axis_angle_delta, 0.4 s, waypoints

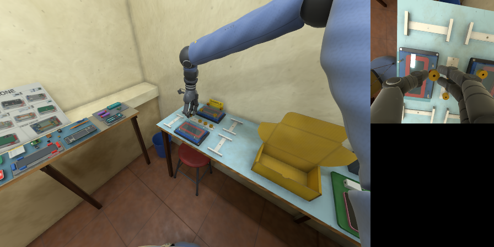R 802 59 104, 0 0 -100, 90 -43 0, 18, tips 0 -19 176, 15 20 177, -15 22 178. Base. Camera 142 8 581, 76 9 -64, 12 -99 0

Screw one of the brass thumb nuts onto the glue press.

position: 0.1 0.5 -0.7; rotation: -0.23 -0.97 0.02 1.6; gripper: 0.3; thumb: 0.0 0.6 -0.1; index: 0.0 -0.4 -0.1; middle: 0.0 -0.5 -0.1
base: 0.0 0.0 0.0
